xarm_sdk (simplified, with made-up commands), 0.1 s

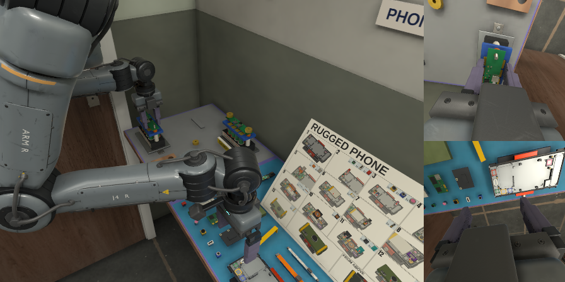R 240 -330 926, 0 0 -100, 0 -100 0, 94. L 263 253 906, 0 -2 -100, -100 0 0, 39. Base. Camera 0 -640 1497, 40 69 -60, 86 -51 -2
right.set_servo_cartesian([239.8, -329.9, 925.6, -180.0, 0.0, 0.0])
right.set_gripper_position(850)
left.set_servo_cartesian([262.5, 252.7, 905.7, -179.8, -1.3, -90.0])
left.set_gripper_position(354)
base.move(0.0, 0.0, 0.0)

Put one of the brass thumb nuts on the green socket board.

right.set_servo_cartesian([240.0, -330.1, 925.4, -180.0, 0.0, 0.0])
left.set_servo_cartesian([262.6, 252.7, 911.7, -179.8, -1.2, -90.0])
base.move(0.1, 0.0, 0.0)
